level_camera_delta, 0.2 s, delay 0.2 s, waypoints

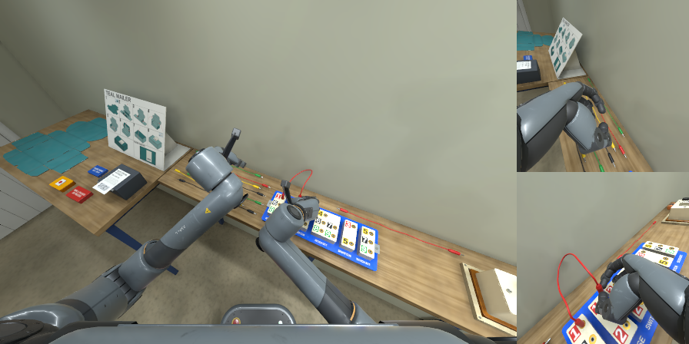R 149 533 345, -11 70 71, 99 14 2, 0, tips 18 35 108, 25 55 109, 6 45 62, -14 43 56. L -68 398 411, 55 70 46, 75 -16 -64, 8, tips 17 -29 108, 25 -63 109, 6 -44 75, -13 -40 67. Base. Head 0 48. Camera 625, 0 74 67, 100 0 0

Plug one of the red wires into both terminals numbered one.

R500515503500500500501t503515492i499487491m500500501r500500500 L500500500499500500501t500501500i500499499m500501500r500500500 B500500500 E499501
